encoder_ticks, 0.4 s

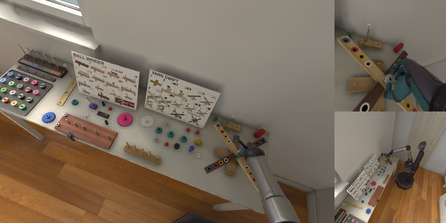R joints -23 23 -14 99 -23 34 57, 580 59 114, -5 9 -99, 87 -49 -9, 15, tips 16 25 107, 17 66 107, 6 44 69, -10 41 62, -21 40 56. Torso joints 515. Base. Camera 120 439 1058, 50 9 -86, 33 -94 10
1792,2309,1884,3178,1792,2431,2701,15,16,25,107,17,66,107,6,44,69,-10,41,62,-21,40,56,515,0,0,2048

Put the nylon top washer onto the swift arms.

1797,2332,1885,3194,1800,2392,2707,13,16,26,106,17,63,107,6,44,70,-10,41,62,-21,40,56,515,0,0,2048
